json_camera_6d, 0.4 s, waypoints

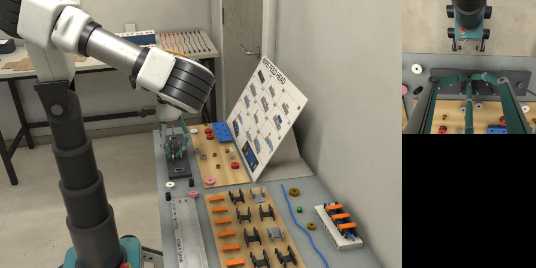R -96 72 1295, 5 87 49, 34 -48 81, 12, tips 0 -11 199, 11 7 200, -12 8 200. Camera 715, -5 -87 -49
{"arm": {"position": [-0.096, 0.072, 1.295], "rotation": [-0.940, -0.121, 0.320, 0.338, -0.477, 0.812], "gripper": 0.012, "thumb": [0.000, -0.011, 0.199], "index": [0.011, 0.007, 0.200], "middle": [-0.012, 0.008, 0.200]}}

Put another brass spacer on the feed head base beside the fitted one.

{"arm": {"position": [-0.072, 0.038, 1.282], "rotation": [-0.940, -0.121, 0.319, 0.337, -0.477, 0.811], "gripper": 0.025, "thumb": [0.000, -0.018, 0.199], "index": [0.016, 0.010, 0.200], "middle": [-0.017, 0.011, 0.200]}}
